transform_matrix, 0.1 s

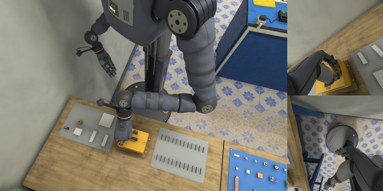R 174 -113 71, 9 92 -37, -8 -36 -93, 96, tips 15 -12 123, 21 106 124, 4 106 125, -13 107 122, -28 104 102. L 390 211 103, 0 1 -100, -83 -56 0, 16, tips 16 -29 124, 24 -60 126, 6 -60 125, -10 -40 62, -21 -40 55. Base. Camera 424 392 847, -31 -30 -90, -68 73 -1
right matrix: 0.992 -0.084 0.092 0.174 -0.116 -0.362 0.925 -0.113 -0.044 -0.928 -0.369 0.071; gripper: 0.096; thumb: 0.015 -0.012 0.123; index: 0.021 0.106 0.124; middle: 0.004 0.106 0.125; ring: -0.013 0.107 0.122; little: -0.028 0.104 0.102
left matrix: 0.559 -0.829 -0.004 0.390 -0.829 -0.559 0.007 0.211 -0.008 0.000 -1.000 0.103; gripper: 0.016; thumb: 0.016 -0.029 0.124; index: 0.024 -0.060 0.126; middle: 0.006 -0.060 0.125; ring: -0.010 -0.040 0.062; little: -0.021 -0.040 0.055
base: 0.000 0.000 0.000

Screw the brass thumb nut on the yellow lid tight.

right matrix: 0.992 -0.084 0.092 0.175 -0.116 -0.363 0.925 -0.112 -0.045 -0.928 -0.370 0.071
left matrix: 0.061 -0.998 -0.006 0.390 -0.998 -0.061 -0.003 0.211 0.002 0.006 -1.000 0.103; gripper: 0.001; thumb: 0.017 -0.043 0.121; index: 0.023 -0.054 0.124; middle: 0.005 -0.054 0.123; ring: -0.010 -0.040 0.059; little: -0.021 -0.040 0.053
base: 0.000 0.000 -0.001
